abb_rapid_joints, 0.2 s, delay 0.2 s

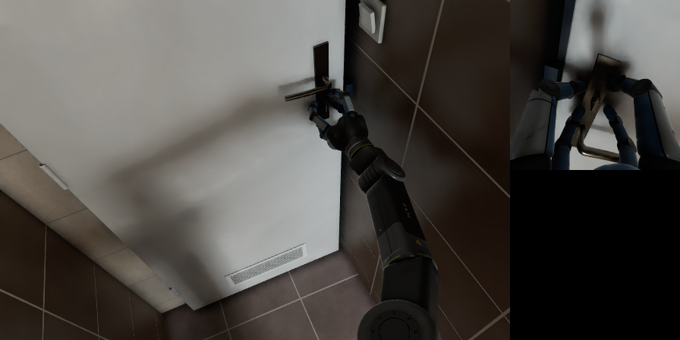R joints 46 78 67 74 -124 -29 -15, 779 72 966, 70 71 0, -64 63 44, 46, tips 0 -31 146, 34 0 146, 0 31 146, -33 -2 146. Camera 135 -155 1613, 49 38 -78, 42 -89 -17
MoveAbsJ [46.2,77.6,66.6,74.4,-123.7,-29.4,-14.9], vmax, fine, tool0;
g_MoveTo 45.6;
Set_thumb [0.0,-30.5,146.4];
Set_index [34.0,0.3,145.7];
Set_middle [0.1,31.1,146.2];
Set_ring [-33.1,-1.7,145.9];

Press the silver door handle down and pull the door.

MoveAbsJ [47.8,77.3,66.9,76.3,-123.5,-29.3,-15.5], vmax, fine, tool0;
g_MoveTo 49.5;
Set_thumb [0.0,-32.8,146.3];
Set_index [32.8,-0.2,146.3];
Set_middle [0.1,33.4,146.4];
Set_ring [-33.4,-0.5,146.3];
